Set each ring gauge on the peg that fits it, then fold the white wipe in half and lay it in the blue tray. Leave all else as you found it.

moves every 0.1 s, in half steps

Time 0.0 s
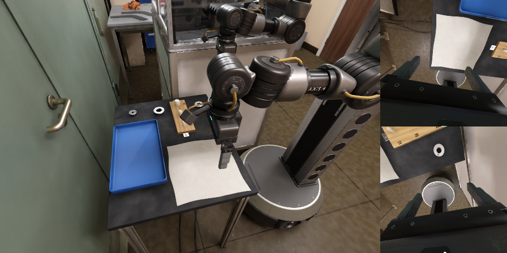C544 R539603444500600500484500599110e610566471 L521602332500600500484500599110e598555344

hold
B495500505
B483500519
R503498499 L504498500 B468499538
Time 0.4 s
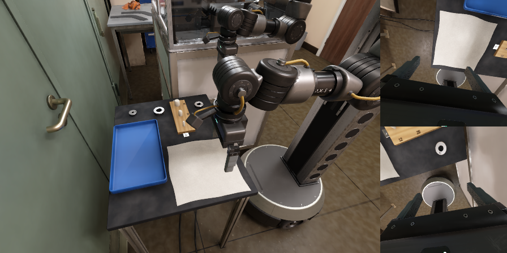C544 R541604442501600500481500598110e611566470 L527603329501600500481500598110e602555343

L512494497 B454498554
R512492497 B446497562
B443497564
B448497560
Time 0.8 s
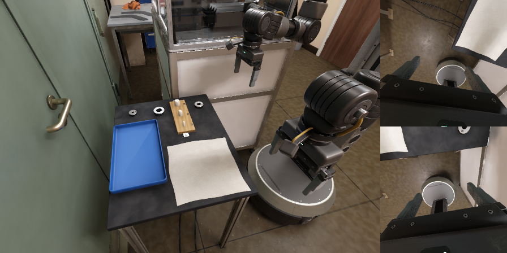C544 R560602428500600500466500594110e623566468 L564602315500600500466500594110e636555341

R494504504 B457498549
B471499532
L491504501 B488500514
R494504500 B506500513
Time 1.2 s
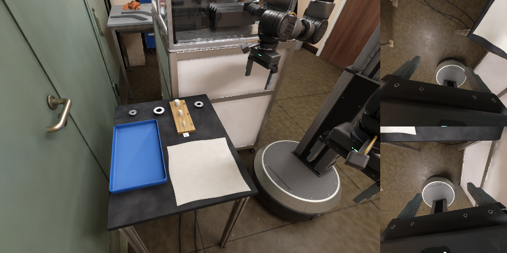C544 R572602422499600500456500590110e631566468 L588601309499600500456500590110e657556343

B525500527
R491504496 B540501546
L495506491 B550502559
L499506491 B552503561
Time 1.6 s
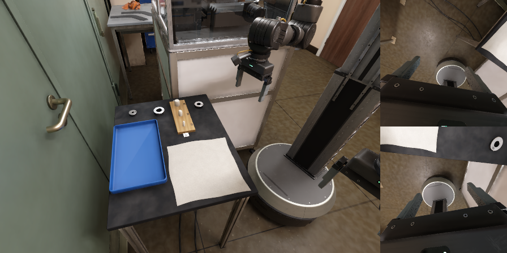C544 R557603398500600500444500583110e614566454 L589602288500600500444500583110e654555333

B548502555
B535501540
L503494508 B519500522
L502492510 B509500501
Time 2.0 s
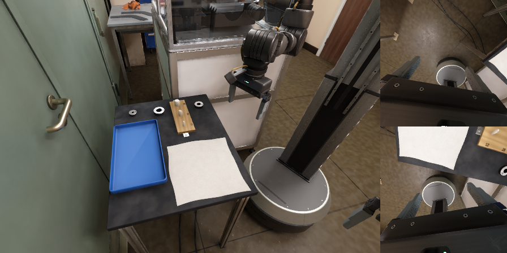C544 R550603378500600501436500577110e598566438 L593603272500600501436500577110e653555323

R506496511 L502492510 B511500481
B520499464
R492504499 L490504498 B530499450
B537498440
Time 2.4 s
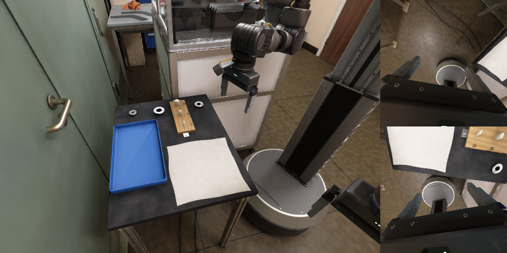C544 R543602385499600500443500582110e595566439 L575601276499600500443500582110e638555319

L490506498 B542497433
B544497429
R504498506 B543497431
L503496503 B540498436
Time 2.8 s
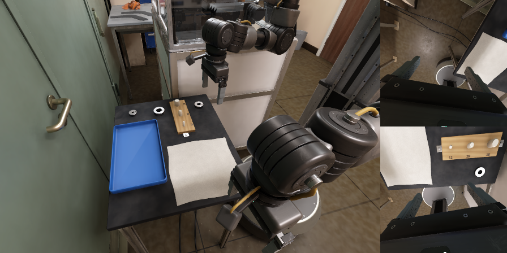C544 R524603399500600500461500592110e586566441 L533602286500600500461500592110e605555315

B535498444
B527499457
B518499470
L507496499
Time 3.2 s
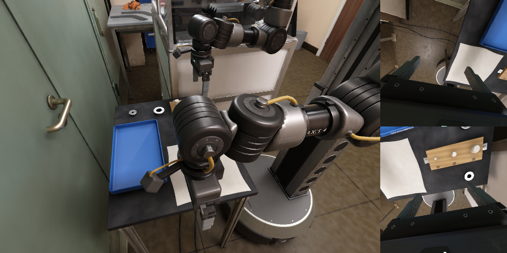C544 R512603411501600500474500597110e581566444 L506602297501600500474500597110e583555317

R507496499 L510496498
hold
hold
hold
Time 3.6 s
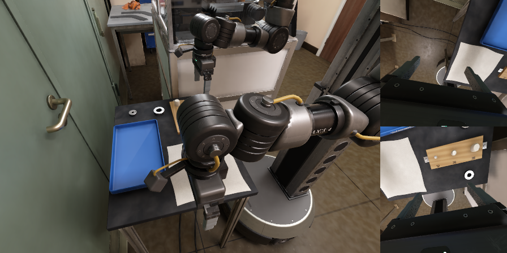C544 R514603410500600500474500597110e581566444 L508602297500600500474500597110e583555316

hold
hold
hold
hold
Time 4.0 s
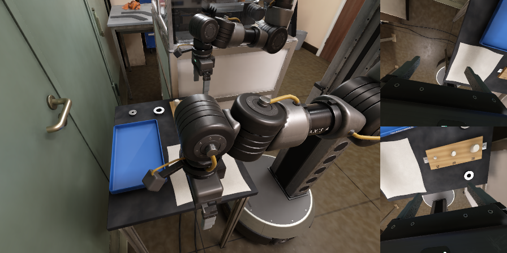C544 R513603411500600500474500597110e581566444 L508602297500600500474500597110e582555317

hold
hold
R499500513498504504461 L504500510499500502500
R501500529499506508500 L511498524498500504500
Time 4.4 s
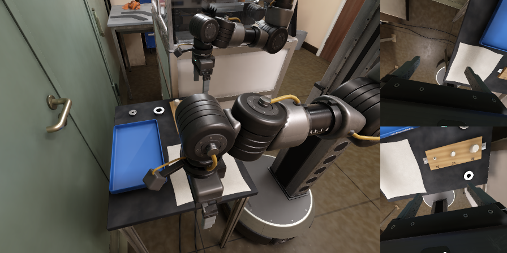C544 R513603412499600500476500597102e582566444 L508602298499600500474500597110e583556317

R502498553497512516500 L524496547500500506500
R501496570497518523500 L531492565498500510500
R502496583497520527500 L537492581497500512500
R501498585496520529500 L540492586497500512500
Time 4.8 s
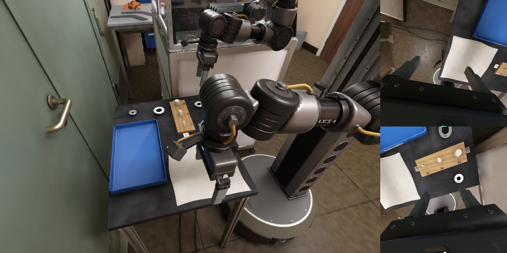C544 R513602426483599499487499599071e590567455 L514601311493600498474500597110e592560322

R502498583497520527500 L539494584497500512500
R501498579498520525500 L535496576498500510500
R500496563498516521500 L526498557499500508500
R499498543498512514500 L518498536
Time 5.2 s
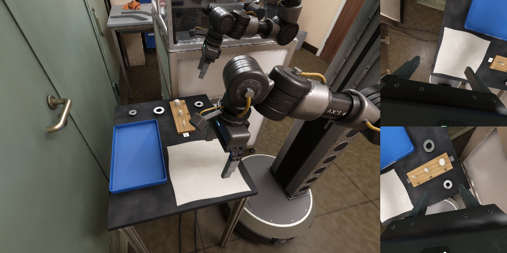C544 R514602440468595500499500600071e601566467 L521600325486599496474500597110e603564324

R500500522499506508500 L508498517
R500500506 L502500505500500500500
hold
hold
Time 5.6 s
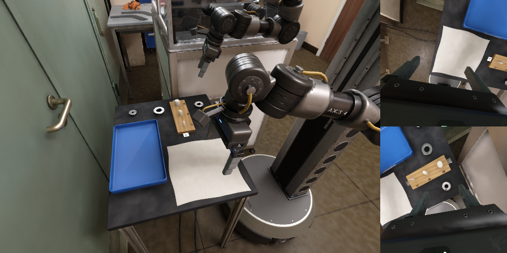C544 R514602441466594500501500600071e603565470 L521600326486599496474500597110e604564324

L500500500
R500504500 L499502502
R500512500e498512499 L500512500e500512506
R500526500e498528499 L500526500e500528506
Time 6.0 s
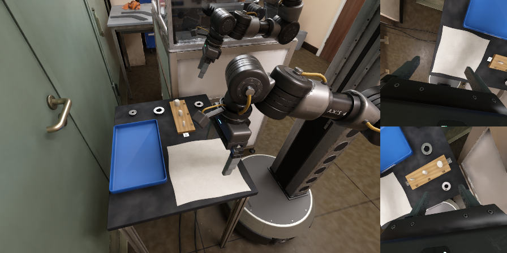C544 R514603441466594500501500600071e603565470 L521600326485599496474500597110e604565325

R500540500e501542498 L500542500e500542504
R500552500e499546502 L500552500e502546501
R500558500e500546504 L500558500e503548499
R500554500e501546503 L500554500e503548499
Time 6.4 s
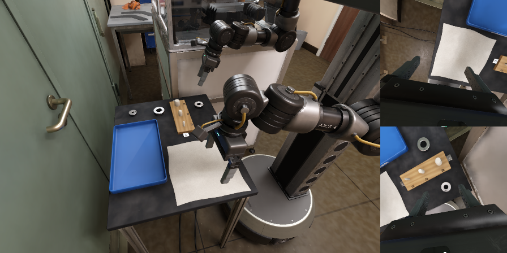C544 R514614441466594500501500600071e603574470 L521612326486599496474500597110e605574325

R500548500e500546500 L500548500e500546500
R500544500e501544498 L500542500e500544500
R500544500e500544500 L500544500e500544500
R500544500e500546500 L500544500e500546500
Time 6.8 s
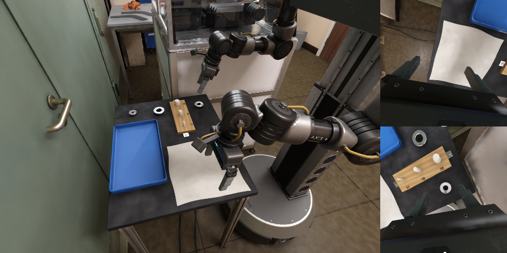C544 R514623441466594500501500600071e603583470 L521621326486599496474500597110e605583325

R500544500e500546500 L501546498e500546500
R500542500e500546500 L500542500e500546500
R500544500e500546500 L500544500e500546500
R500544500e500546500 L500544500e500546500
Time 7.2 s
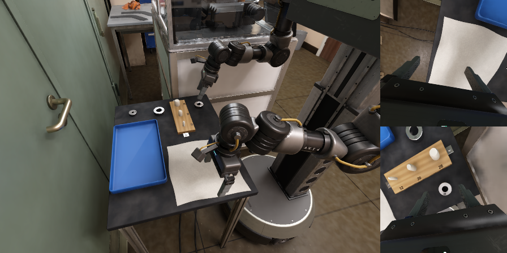C544 R513632442466594500501500600071e603592470 L521630326486599496474500597110e605592325

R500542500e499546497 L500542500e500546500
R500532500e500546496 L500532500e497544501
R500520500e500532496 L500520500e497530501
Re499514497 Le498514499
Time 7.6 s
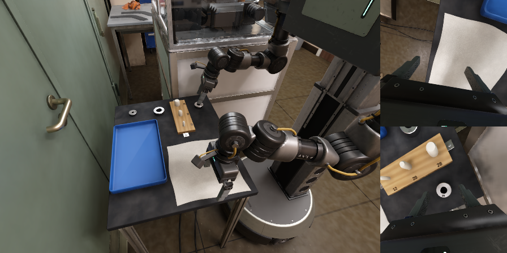C544 R513637442466594500501500600071e603601470 L521635326486599496474500597110e604600325

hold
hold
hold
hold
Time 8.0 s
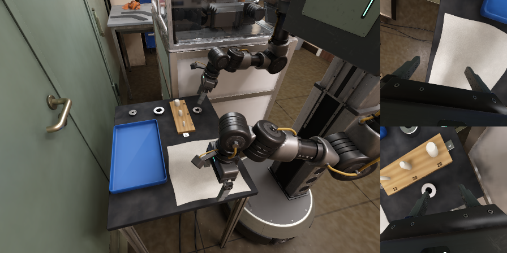C544 R513637442466594500501500600071e603601470 L521635326486599496474500597110e604600325

hold
hold
R499500487499492502500
R495500470500480504500
R493500454500470506500
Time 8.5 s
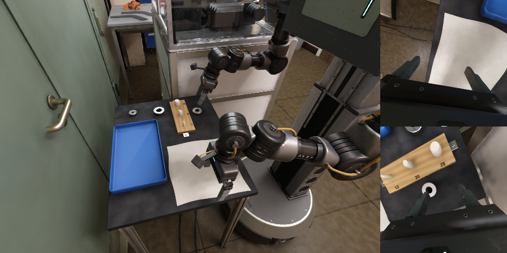C544 R513638439465593498495500600071e604601468 L521635326486599496474500597110e604600325

R492498447499466508500
R491498449499468508500
R494498458500474506500
R497500477498484504500
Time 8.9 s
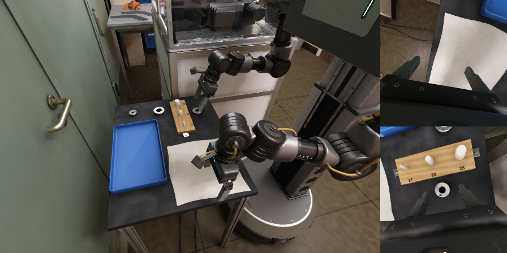C544 R511637429461592490474500597071e605602461 L521635326486599496474500597110e604600325

hold
hold
R500500500
hold
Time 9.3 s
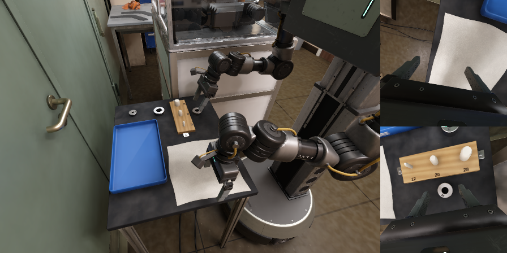C544 R511637428461591488471500596071e606602457 L521635326486599496474500597110e604600325

hold
R498512499
R498526499
R497542501500498500500
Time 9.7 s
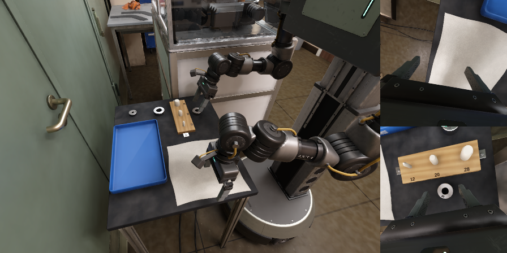C544 R511639428461591488471500596071e605602459 L521635326486599496474500597110e604600325

R497548501
R497542501
R500528500
R500514500
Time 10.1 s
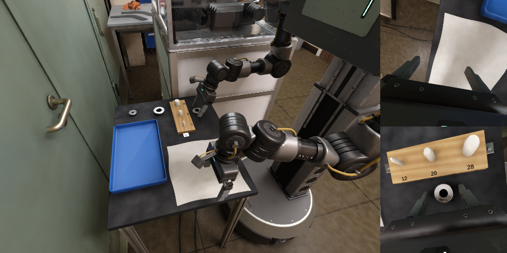C544 R510648428461591488470500596071e605602461 L521635326486599496474500597110e604600325

hold
R500500500
hold
hold
R500500500502500501465
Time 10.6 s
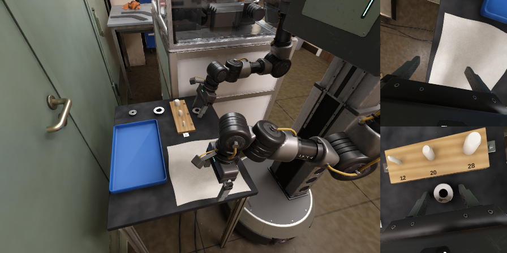C544 R511648428461591488470500595071e605602462 L521635326486599496474500597110e604600325

hold
hold
hold
hold
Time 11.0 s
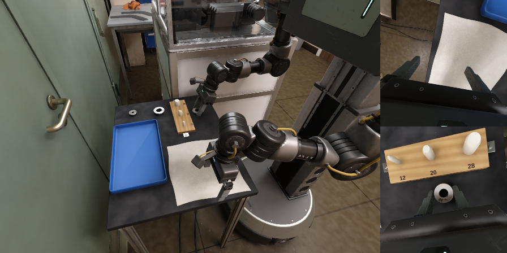C544 R511648428461591488470499595044e604602464 L521635326486599496474500597110e604600325

hold
R500492500
R500482500500500500492
R499460497
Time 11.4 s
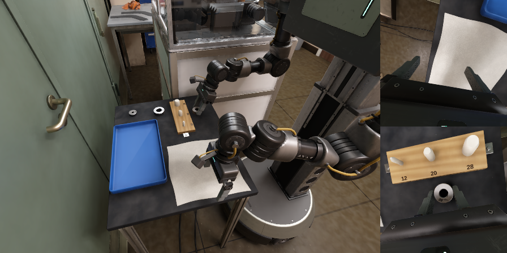C544 R511646428461591488470499596044e604602463 L521636326486599496474500597110e604600325

R495436496
R477426488
R451440477501498498500
R429462468
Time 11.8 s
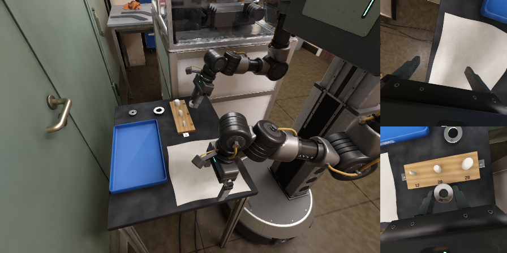C544 R506635426461591488470499595044e600603456 L521635326486599496474500597110e604600325

R420484464
R429496468500498500500
R450500479
R475500487
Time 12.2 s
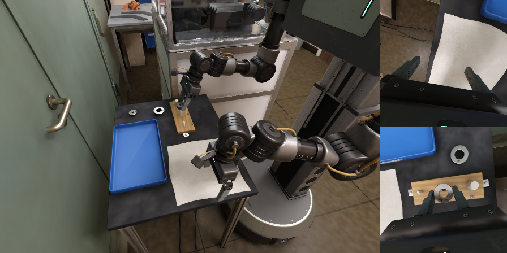C544 R492633420462592488468499595044e584602451 L521636326486599496474500597110e604600325

R490498493
hold
hold
hold
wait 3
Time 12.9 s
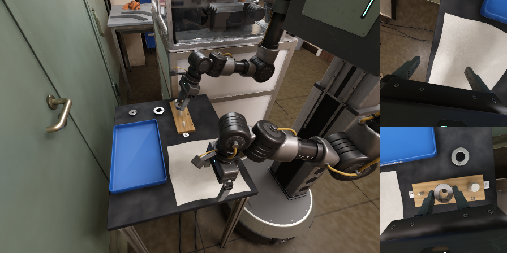C544 R491633419462592488468499595044e583602451 L521636326486599496474500597110e604600325

R502510501
R501522503
R501530503
R500528500
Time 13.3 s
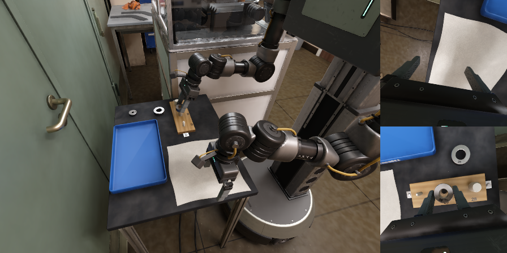C544 R491637420462592488468499595044e584602452 L521636326486599496474500597110e604600325

R500530500
R500532500
R504532502
R503524499500500500512
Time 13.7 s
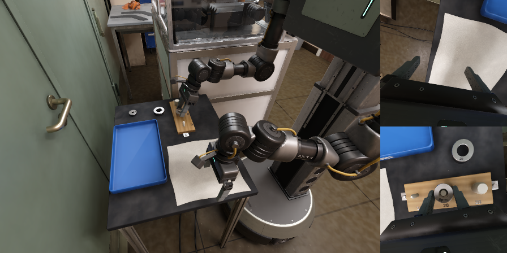C544 R491643419461591488468499595044e584602454 L521636326486599496474500597110e604600325

R504514502
hold
R502500501
hold
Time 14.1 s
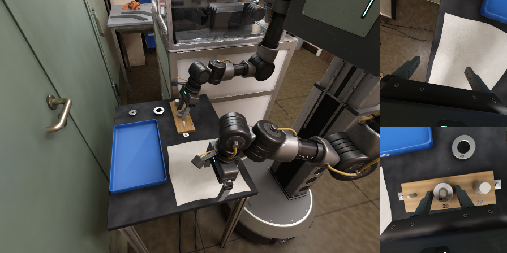C544 R491645420461591488468499595056e584602455 L521635326486599496474500597110e604600325

hold
R500486500
R497468501
R485444505500504500500
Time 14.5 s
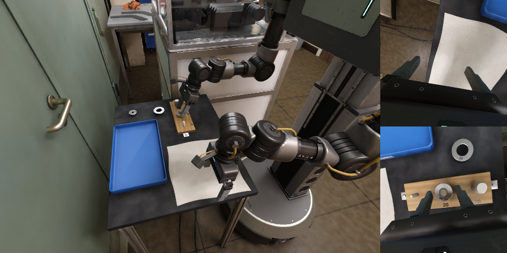C544 R491642420461591488468499595056e584602454 L521636326486599496474500597110e604600325

R466434509498508499523
R433450520498514499500
R410482527498516499500
R400508531500514500500
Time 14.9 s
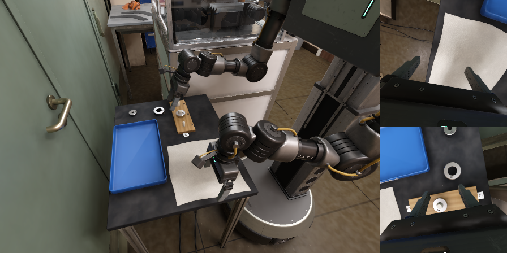C544 R477633424461591490477501597077e574601449 L521636326486599496474500597110e604600325

R405520529500510500500
R428520522
R454516515
R480510507
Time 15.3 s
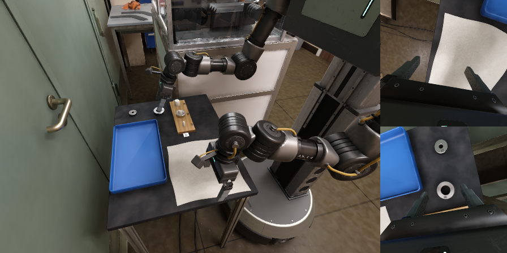C544 R465637427461592492480501598079e562597449 L521636326486599496474500597110e604600325

hold
R500500500
hold
hold
R500512500e499500513
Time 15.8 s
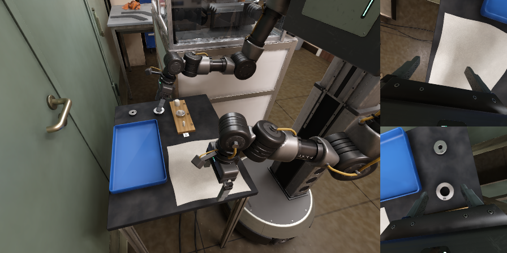C544 R464637428460591492480500598079e561597449 L521636326486599496474500597110e604600325

R498526499501502503500e499500517
R499542502e502500516
R500548500e503500508
R502542501e502500505
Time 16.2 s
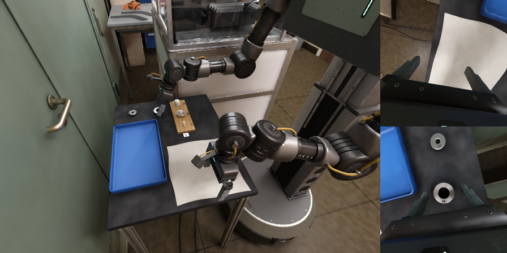C544 R464644428460591493481500598079e561597452 L521635326486599496474500597110e604600325

R501528498e501502503
R500514500e499502502
Re499500502
L500498500
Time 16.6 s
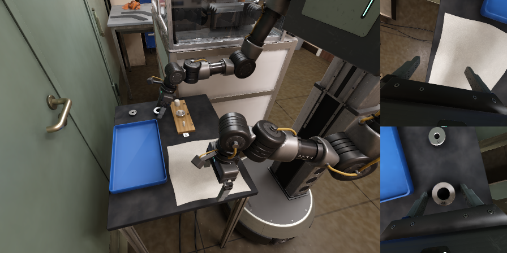C544 R464648428459591492481500598079e561597452 L521635326486599496474500597110e604600325

hold
hold
R500500500500500500465
hold
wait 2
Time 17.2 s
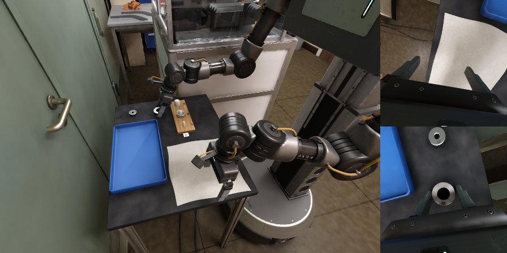C544 R464648428459591492481500598052e561597452 L521635326486599496474500597110e604600325

hold
hold
R500492500
R500478500
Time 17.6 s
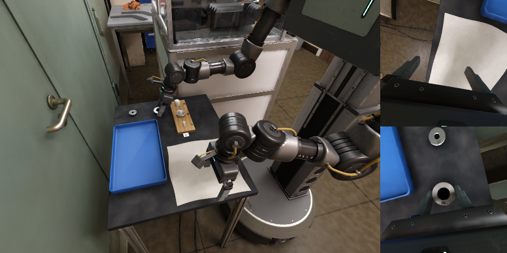C544 R464648428460591492481500598052e561597452 L521635326486599496474500597110e604600325

R504454502
R509428504
R529424514500502500500
R557440530500504500500
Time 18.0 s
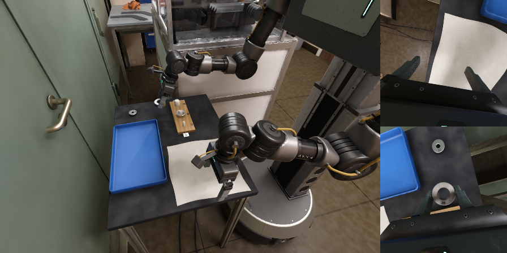C544 R467635430459591493482500598052e563598451 L521635326486599496474500597110e604600325

R580468542501506498500
R586488547501508498500
R575500543
R554502532500504500500
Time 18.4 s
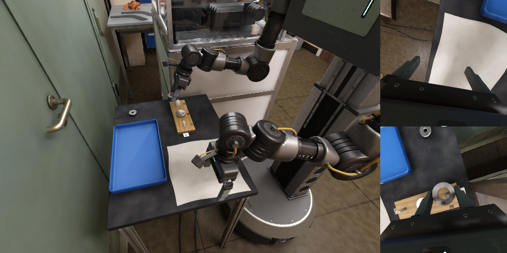C544 R481632438460591494486500599052e578601452 L521635326486599496474500597110e604600325

R532502518500504500500
R515500506
hold
hold
hold
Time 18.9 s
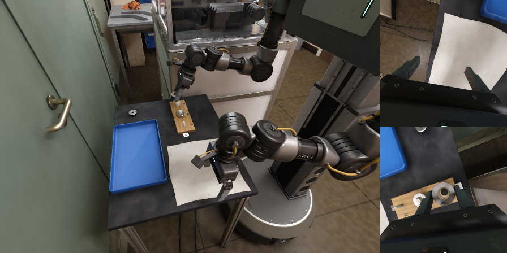C544 R485633440460591495487500599052e582602452 L521635326486599496474500597110e604600325

hold
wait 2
R503510499
R503522497
R503528499
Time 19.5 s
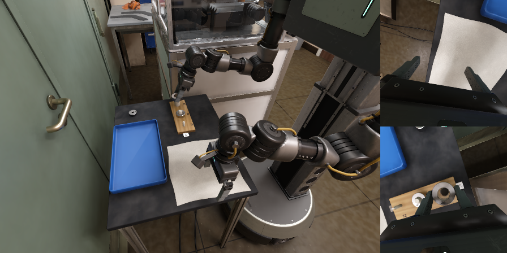C544 R486636439460591495487500599052e583602453 L521635326486599496474500597110e604600325

R502526501
R502530501
R501534498
R503532499
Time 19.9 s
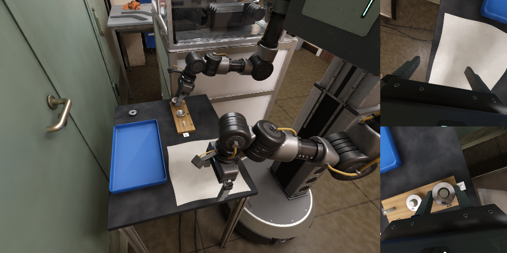C544 R486642440459591495487500599052e584602456 L521635326486599496474500597110e604600325

R503524499498500499512
R503514499
hold
hold
hold
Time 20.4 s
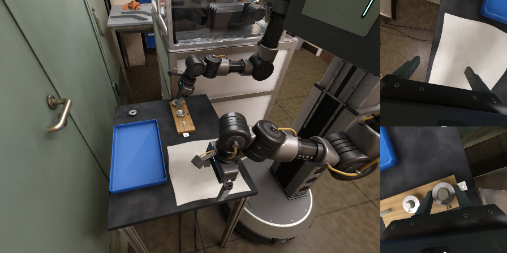C544 R486645440459591495487500599052e584602456 L521635326486599496474500597110e604600325

hold
hold
hold
hold
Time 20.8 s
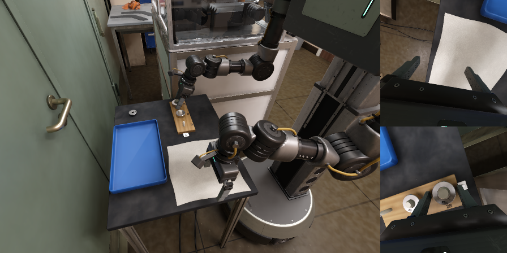C544 R486645439460591494487500599064e584602456 L521635326486599496474500597110e604600325

hold
R500482500
R496464498
R479444493502498501500
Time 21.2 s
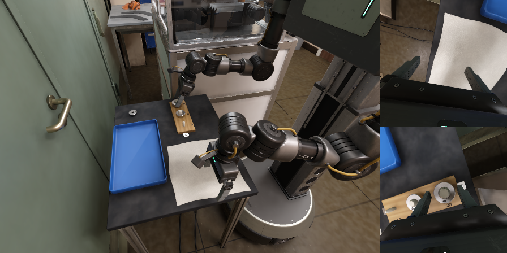C544 R486641439460591494488501599064e584602454 L521635326486599496474500597110e604600325

R455438488501498503500
R423452481500498504500
R401480473498496504500
R387494470500496504500
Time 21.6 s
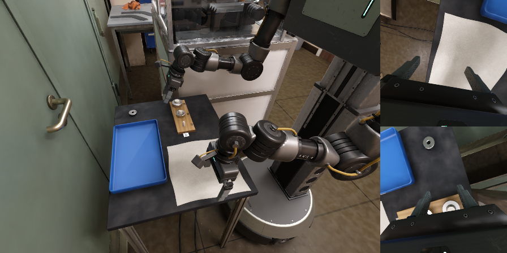C544 R470633435458590493485500599064e570600452 L521635326486599496474500597110e604600325

R386496467500496506500
R387498470500496506500
R387502470500496506500
R389510470500498506500
